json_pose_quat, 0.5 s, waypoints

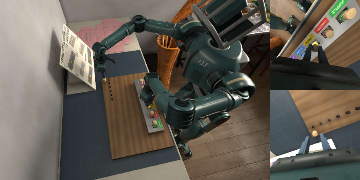R 578 -255 78, 0 0 -100, 16 99 0, 35. L 349 33 79, 1 0 -100, 88 48 0, 21. Base. Camera 551 572 914, -14 -61 -78, -98 22 0
{"right": {"position": [0.578, -0.255, 0.078], "rotation": [0.002, 0.082, 0.997, 0.001], "gripper": 0.035}, "left": {"position": [0.349, 0.033, 0.079], "rotation": [0.003, 0.511, 0.859, 0.001], "gripper": 0.021}, "base": [0.000, 0.000, 0.000]}

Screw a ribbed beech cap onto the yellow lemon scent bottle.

{"left": {"position": [0.349, 0.033, 0.077], "rotation": [0.002, 0.514, 0.858, 0.000], "gripper": 0.036}}
